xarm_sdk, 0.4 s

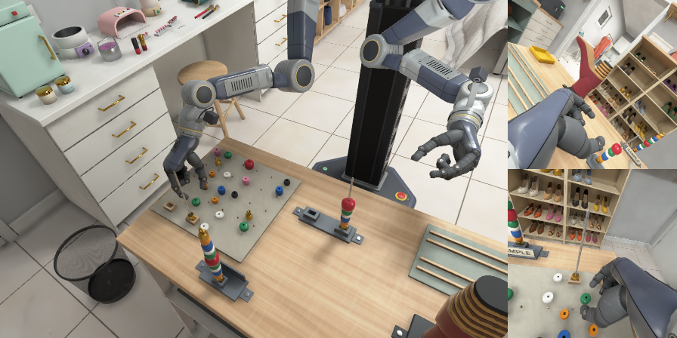R 666 -231 56, 12 35 -93, 94 -34 0, 20, tips 15 22 124, 15 72 125, 6 43 75, -10 40 66, -21 39 60. L 445 235 172, 78 -60 -18, -61 -79 0, 21, tips 15 -21 125, 15 -72 125, 6 -44 74, -10 -40 66, -22 -39 60. Base. Camera 992 237 652, -55 -45 -71, -55 83 -9
right.set_servo_cartesian([666.3, -231.3, 56.5, -179.9, -22.0, 70.4])
right.set_gripper_position(181)
right.move_thumb(14.9, 22.0, 124.2)
right.move_index(15.3, 71.7, 125.2)
right.move_middle(6.5, 43.3, 74.5)
right.move_ring(-9.8, 40.0, 66.4)
right.move_little(-21.4, 39.0, 60.0)
left.set_servo_cartesian([445.5, 234.6, 171.8, 179.2, -79.8, -36.6])
left.set_gripper_position(188)
left.move_thumb(15.1, -21.4, 124.5)
left.move_index(15.0, -71.9, 125.1)
left.move_middle(6.3, -43.6, 74.1)
left.move_ring(-10.0, -40.3, 65.9)
left.move_little(-21.6, -39.3, 59.7)
base.move(0.0, 0.0, 0.0)

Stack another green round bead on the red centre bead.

right.set_servo_cartesian([670.9, -229.8, 40.6, -179.9, -22.0, 70.3])
right.set_gripper_position(182)
right.move_thumb(15.0, 21.9, 124.3)
right.move_middle(6.4, 43.4, 73.9)
right.move_ring(-10.6, 40.0, 65.9)
right.move_little(-21.2, 39.0, 60.1)
left.set_servo_cartesian([445.6, 234.4, 171.7, 179.0, -79.8, -36.4])
left.set_gripper_position(190)
left.move_thumb(15.2, -21.2, 124.6)
left.move_index(14.7, -72.1, 125.1)
left.move_middle(6.2, -43.6, 73.6)
left.move_little(-21.3, -39.3, 59.8)
